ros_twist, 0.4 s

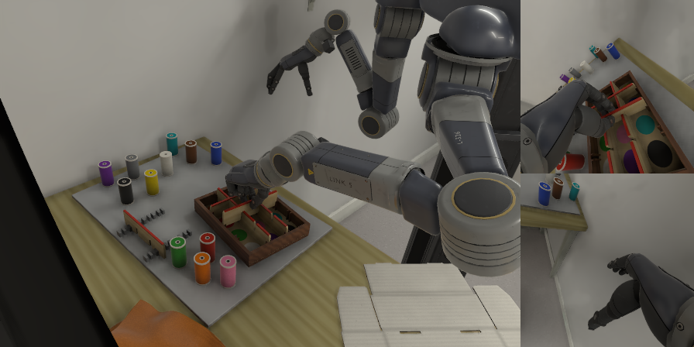R 324 -316 112, 0 0 -100, 100 0 0, 96, tips 15 -12 123, 21 106 124, 4 106 125, -13 107 122, -28 104 102. L 410 174 67, 5 -10 -99, -68 73 -10, 0, tips 15 -39 123, 24 -52 125, 7 -54 125, -10 -43 56, -22 -42 51. Base. Camera 384 872 627, 1 -82 -57, -100 -5 5

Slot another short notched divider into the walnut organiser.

right_twist: {linear: {x: 0.000, y: 0.000, z: 0.000}, angular: {x: 0.00, y: 0.00, z: 0.00}}
right_gripper: {position: 0.096}
right_thumb: {thumb_x: 0.000, thumb_y: 0.000, thumb_z: 0.000}
right_index: {index_x: 0.000, index_y: 0.000, index_z: 0.000}
right_middle: {middle_x: 0.000, middle_y: 0.000, middle_z: 0.000}
right_ring: {ring_x: 0.000, ring_y: 0.000, ring_z: 0.000}
right_little: {little_x: 0.000, little_y: 0.000, little_z: 0.000}
left_twist: {linear: {x: 0.001, y: 0.000, z: -0.036}, angular: {x: -0.02, y: 0.04, z: 0.02}}
left_gripper: {position: 0.000}
left_thumb: {thumb_x: 0.000, thumb_y: 0.000, thumb_z: 0.000}
left_index: {index_x: 0.000, index_y: 0.000, index_z: 0.000}
left_middle: {middle_x: 0.000, middle_y: 0.000, middle_z: 0.000}
left_ring: {ring_x: 0.000, ring_y: 0.000, ring_z: 0.000}
left_little: {little_x: 0.000, little_y: 0.000, little_z: 0.000}
cmd_vel: {linear: {x: 0.000, y: 0.000}, angular: {z: 0.000}}
